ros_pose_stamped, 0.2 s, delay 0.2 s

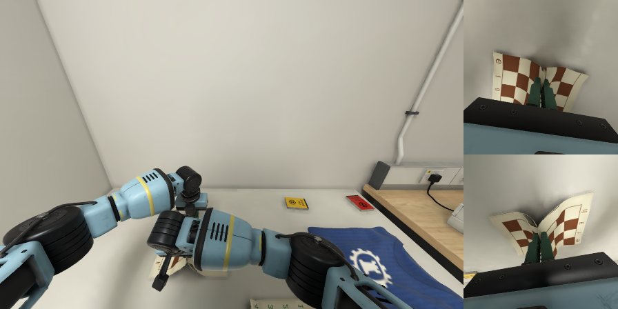R 463 143 941, 35 0 -94, -2 100 0, 4. L 609 150 937, 10 1 -99, 1 -100 -1, 4. Base. Head 0 25. Camera 147 0 1441, 91 0 -42, 0 -100 0
right_pose: {position: {x: 0.4629, y: 0.1431, z: 0.9413}, orientation: {x: -0.011, y: 0.984, z: 0.000, w: 0.177}}
right_gripper: {position: 0.0042}
left_pose: {position: {x: 0.6093, y: 0.1503, z: 0.9373}, orientation: {x: -0.999, y: -0.007, z: -0.052, w: 0.004}}
left_gripper: {position: 0.0043}
base: {forward: 0.0000, left: 0.0000, turn_left: 0.000}
head: {pan: 0.001, tilt: 0.438}

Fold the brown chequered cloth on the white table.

right_pose: {position: {x: 0.4618, y: 0.1404, z: 0.9803}, orientation: {x: -0.041, y: 0.980, z: 0.001, w: 0.194}}
right_gripper: {position: 0.0000}
left_pose: {position: {x: 0.6086, y: 0.1527, z: 0.9760}, orientation: {x: -0.998, y: -0.035, z: -0.052, w: 0.005}}
left_gripper: {position: 0.0038}
base: {forward: -0.0002, left: -0.0002, turn_left: 0.000}
head: {pan: 0.000, tilt: 0.440}
